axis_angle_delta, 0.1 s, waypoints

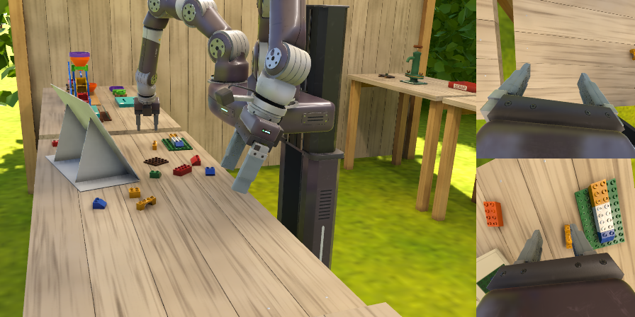R 262 -587 84, -5 -37 -93, -99 13 0, 55. L 262 495 244, 37 -13 -92, -10 -99 10, 94. Base. Camera 546 1332 543, -31 -90 -29, -95 32 3

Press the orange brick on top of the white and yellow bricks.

right position: 8.3 -3.7 0.9; rotation: -0.92 0.14 -0.36 13.0
left position: 0.0 0.1 0.0; rotation: -0.98 0.21 -0.04 0.1
base: 0.0 0.0 0.0
